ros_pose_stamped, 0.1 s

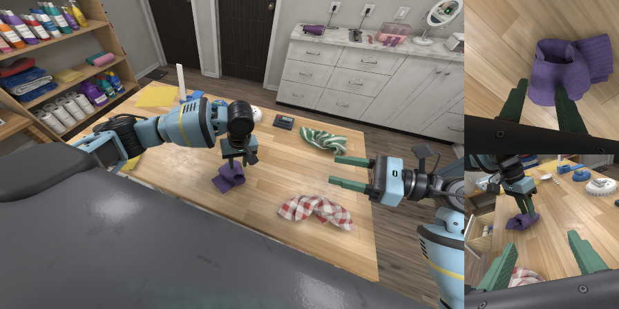R 464 -142 1017, 17 92 -34, 98 -18 -2, 68. L 457 134 900, 1 0 -100, -54 84 0, 37. Base. Head 22 52. Camera 139 28 1384, 57 23 -79, 37 -93 0
right_pose: {position: {x: 0.4637, y: -0.1424, z: 1.0166}, orientation: {x: -0.633, y: -0.520, z: -0.436, w: 0.372}}
right_gripper: {position: 0.0683}
left_pose: {position: {x: 0.4574, y: 0.1342, z: 0.9004}, orientation: {x: -0.281, y: 0.960, z: -0.002, w: 0.003}}
left_gripper: {position: 0.0369}
base: {forward: 0.0000, left: 0.0000, turn_left: 0.000}
head: {pan: 0.384, tilt: 0.907}

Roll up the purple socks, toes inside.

right_pose: {position: {x: 0.4637, y: -0.1425, z: 1.0168}, orientation: {x: -0.633, y: -0.520, z: -0.436, w: 0.372}}
left_pose: {position: {x: 0.4568, y: 0.1342, z: 0.8909}, orientation: {x: -0.277, y: 0.961, z: -0.001, w: 0.003}}
base: {forward: 0.0000, left: -0.0001, turn_left: 0.000}
